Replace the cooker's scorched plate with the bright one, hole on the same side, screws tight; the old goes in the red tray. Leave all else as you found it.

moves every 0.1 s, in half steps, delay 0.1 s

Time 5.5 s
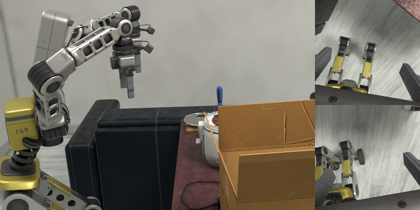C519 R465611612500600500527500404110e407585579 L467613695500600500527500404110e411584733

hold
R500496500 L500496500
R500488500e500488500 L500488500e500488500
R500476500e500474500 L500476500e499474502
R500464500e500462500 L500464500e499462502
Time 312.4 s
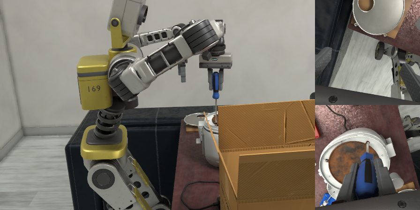C519 R542623641498600499407498536024e524560572 L516644755500600500507500400110e451605783

R499498502496612499500
R499498502496614499500e480468517
R499500502496614499500
R499500502496614499500
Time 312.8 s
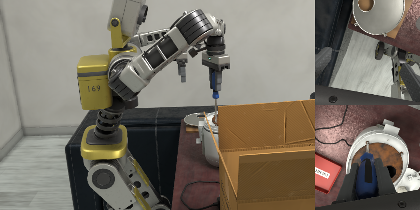C519 R542623641498600498475501597024e519551576 L516644755500600500507500400110e451605783

R499500502496612499500e476466524
R501500503496612499500
R501500503497614497500
R502500501497612497500
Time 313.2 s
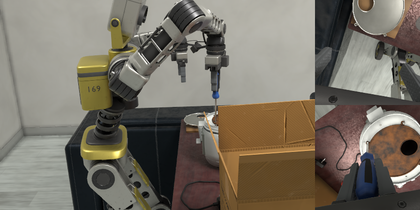C519 R542623642497600498546503589024e515546580 L516644755500600500507500400110e451605783

R500500500496600499500e487484515
R500500500498582499500
R500504500498548499500
R500506500
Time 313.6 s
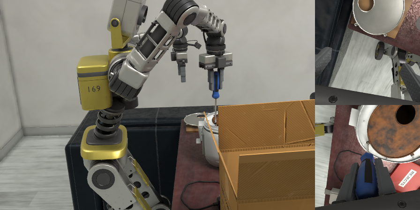C519 R542623642497600498594503534024e512542584 L516644755500600500507500400110e451605783

R500508500500502500500
R500508500
R500510500
hold
hold
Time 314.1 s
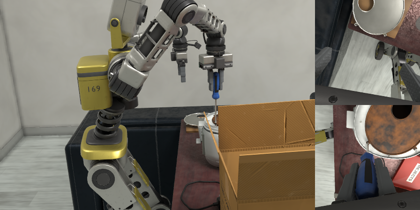C519 R542624642497600497596503527024e511541585 L515644755500600500507500400110e451605783

R500510500502470501500
R499510497502448501500
R494510494506460494500
R488510490509482490500
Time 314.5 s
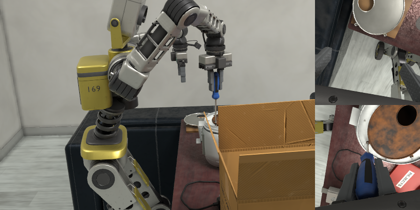C519 R542624642498600498588503547024e513542584 L516644755500600500507500400110e451605783

R490510493507482492500
R497510497503470499500
R506510506496450507500
R512510510491430510500
